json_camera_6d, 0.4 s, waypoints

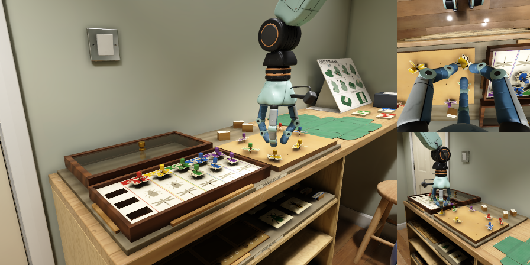R 196 17 696, 3 97 26, -99 6 -9, 25, tips 0 -21 147, 18 10 147, -18 10 147. Base. Camera 291, -3 -96 -27
{"arm": {"position": [0.196, 0.017, 0.696], "rotation": [0.103, 0.254, -0.962, -0.994, 0.058, -0.091], "gripper": 0.025, "thumb": [0.000, -0.021, 0.147], "index": [0.018, 0.010, 0.147], "middle": [-0.018, 0.010, 0.147]}, "base": [0.000, 0.000, 0.000]}

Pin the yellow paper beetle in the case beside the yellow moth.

{"arm": {"position": [0.197, 0.043, 0.703], "rotation": [0.103, 0.254, -0.962, -0.994, 0.057, -0.092], "gripper": 0.026, "thumb": [0.000, -0.021, 0.147], "index": [0.018, 0.011, 0.147], "middle": [-0.018, 0.010, 0.147]}, "base": [0.000, 0.000, 0.000]}
